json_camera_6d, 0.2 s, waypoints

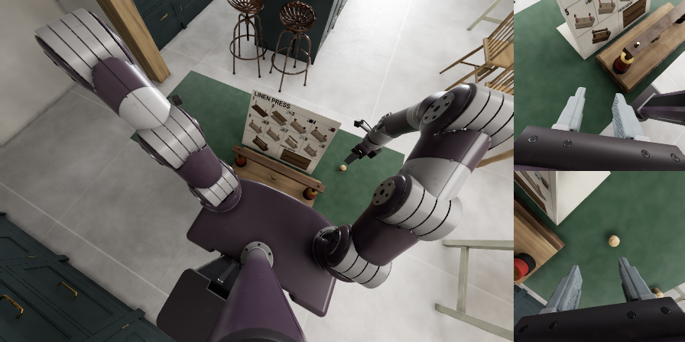R 418 -59 740, -1 37 93, 83 -52 22, 56. L -249 -160 692, 56 17 81, 22 91 -35, 42. Base. Camera 860, 0 -36 -93
{"right": {"position": [0.418, -0.059, 0.740], "rotation": [-0.564, -0.769, 0.300, 0.826, -0.521, 0.218], "gripper": 0.056}, "left": {"position": [-0.249, -0.160, 0.692], "rotation": [0.800, -0.374, -0.468, 0.222, 0.911, -0.347], "gripper": 0.042}, "base": [0.000, 0.000, 0.000]}

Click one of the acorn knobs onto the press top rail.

{"right": {"position": [0.440, -0.053, 0.780], "rotation": [-0.545, -0.780, 0.308, 0.839, -0.508, 0.197], "gripper": 0.056}, "left": {"position": [-0.249, -0.160, 0.692], "rotation": [0.801, -0.374, -0.468, 0.222, 0.911, -0.347], "gripper": 0.042}, "base": [0.000, 0.000, 0.000]}
